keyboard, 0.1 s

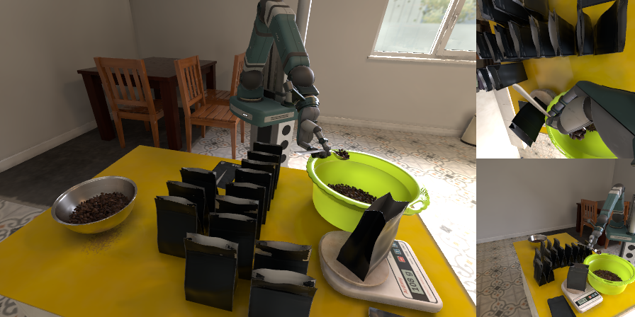R 228 265 512, 37 15 -92, -21 98 7, 0, tips 15 39 124, 20 51 125, 3 53 125. Camera 487, 1 50 87, 100 -3 0

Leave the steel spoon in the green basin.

> d17 f1 s2 k1 q4 j3
